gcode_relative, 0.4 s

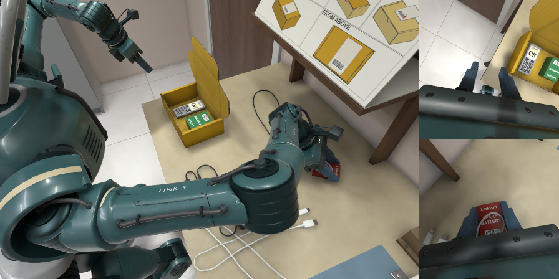R 613 -348 20, 42 -56 -72, -80 -60 0, 43. L 373 240 140, 42 2 -91, 6 -100 0, 40. Base. Camera 160 -525 624, 32 58 -75, 83 -56 -8

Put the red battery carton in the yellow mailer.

T1 G91 G1 X21.1 Y-27.5 Z0.1 A0.0 B0.0 C0.0 S36.9
